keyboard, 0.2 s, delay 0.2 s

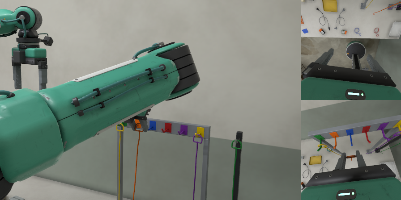R -29 293 1144, 28 77 58, 91 -2 -42, 33. L -371 153 1067, 0 100 0, 83 0 -56, 110. Camera 1574, 0 17 99, 100 -3 0

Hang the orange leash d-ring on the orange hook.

R> a7 w14 x6
